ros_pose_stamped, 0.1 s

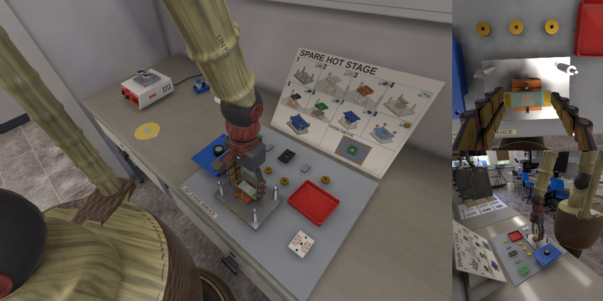R 249 344 82, 0 0 -100, 87 -50 1, 75. Base. Camera 335 0 615, -25 64 -73, 96 25 -10
pose: {position: {x: 0.2488, y: 0.3436, z: 0.0820}, orientation: {x: 0.865, y: 0.502, z: 0.001, w: 0.003}}
gripper: {position: 0.0753}
base: {forward: 0.0000, left: 0.0000, turn_left: 0.000}

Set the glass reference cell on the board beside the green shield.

pose: {position: {x: 0.2486, y: 0.3445, z: 0.1098}, orientation: {x: 0.865, y: 0.502, z: 0.002, w: 0.002}}
gripper: {position: 0.0730}
base: {forward: 0.0001, left: -0.0001, turn_left: 0.000}
